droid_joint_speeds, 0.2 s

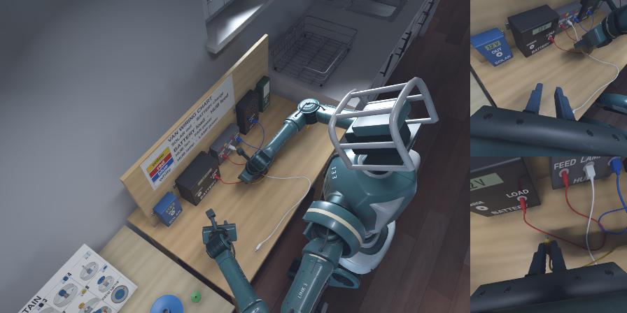R joints 75 6 -93 89 -130 83 85, 484 55 106, 42 0 -91, 3 -100 1, 12. L joints 82 98 -90 124 -72 45 -34, 394 322 218, 45 -50 -74, -76 -66 -1, 25. Torso joints 451. Base. Camera 6 636 1314, 39 -44 -81, -81 -58 -7

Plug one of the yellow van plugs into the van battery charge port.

[0.00, 0.02, 0.00, 0.02, 0.00, 0.00, 0.00, 1.00, 0.00, 0.00, 0.01, 0.02, -0.02, 0.00, 0.03, 0.77, 0.000, -0.001, 0.103, 0.00]
